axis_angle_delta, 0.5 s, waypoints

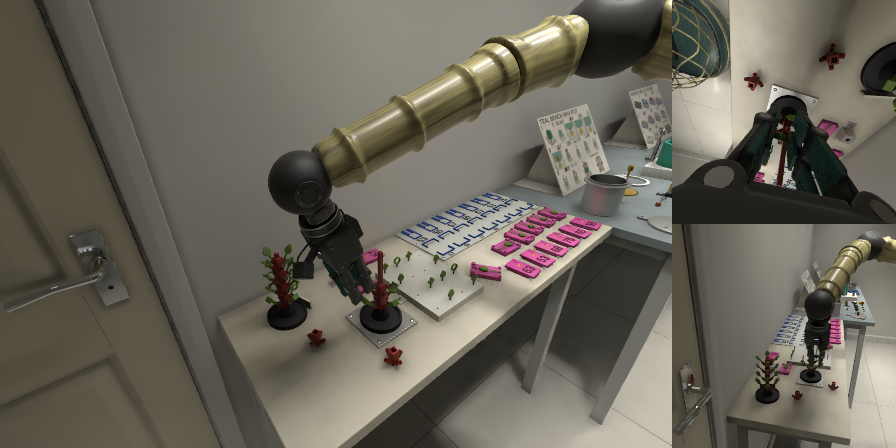R 753 187 146, -3 -36 -93, 100 -4 -1, 19. Camera 400 473 506, 72 -52 -46, -61 -79 -7

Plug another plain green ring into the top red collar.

position: 0.9 -1.0 -1.6; rotation: 0.65 -0.76 -0.02 0.6; gripper: 0.0
